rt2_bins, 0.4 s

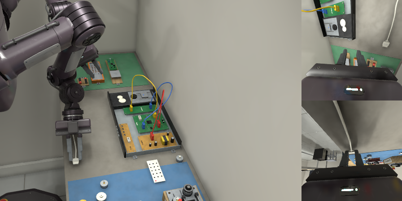R 297 -157 26, -4 -68 -74, 100 -8 1, 19. L 415 209 114, 50 1 -87, -86 12 -49, 30. Base. Camera 296 -869 774, 26 76 -59, 96 -27 7

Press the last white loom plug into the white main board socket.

0 129 128 135 205 121 129 255 99 118 105 191 158 145 185 128 128 128
